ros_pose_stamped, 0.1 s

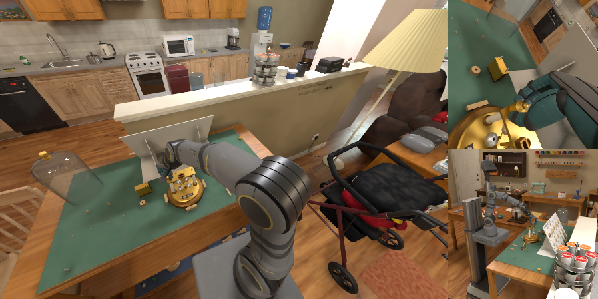R 447 206 163, -2 -1 -100, 82 57 -2, 15, tips 14 27 104, 21 53 106, 5 55 105. Base. Camera 16 130 660, 68 -27 -68, -37 -93 0
pose: {position: {x: 0.4471, y: 0.2056, z: 0.1628}, orientation: {x: -0.464, y: -0.886, z: 0.007, w: 0.006}}
gripper: {position: 0.0147}
thumb: {thumb_x: 0.0142, thumb_y: 0.0268, thumb_z: 0.1040}
index: {index_x: 0.0205, index_y: 0.0534, index_z: 0.1056}
middle: {middle_x: 0.0051, middle_y: 0.0548, middle_z: 0.1049}
base: {forward: 0.0000, left: 0.0000, turn_left: 0.000}

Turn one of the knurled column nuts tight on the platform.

pose: {position: {x: 0.4482, y: 0.2051, z: 0.1625}, orientation: {x: -0.641, y: -0.767, z: 0.001, w: 0.003}}
gripper: {position: 0.0002}
thumb: {thumb_x: 0.0145, thumb_y: 0.0356, thumb_z: 0.1015}
index: {index_x: 0.0187, index_y: 0.0456, index_z: 0.1033}
middle: {middle_x: 0.0055, middle_y: 0.0492, middle_z: 0.1028}
base: {forward: 0.0000, left: -0.0001, turn_left: 0.000}
